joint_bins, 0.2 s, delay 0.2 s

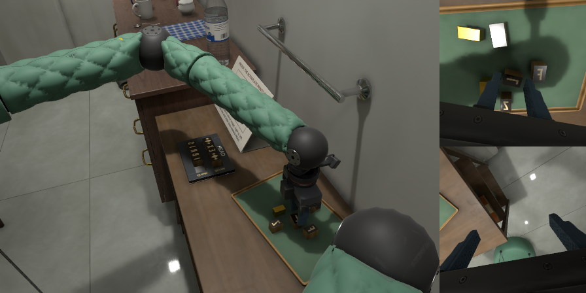R joints 94 37 -86 89 93 -96 52, 870 -176 219, 0 0 -100, 0 -100 0, 110. L joints 91 36 -100 86 91 -80 62, 888 184 45, 0 0 -100, 22 -97 0, 37. Torso joints 494. Camera 740 -351 711, -4 77 -64, 100 0 -7

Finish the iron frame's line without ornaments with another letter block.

128 128 128 128 128 128 128 255 127 128 128 127 128 129 127 85 128
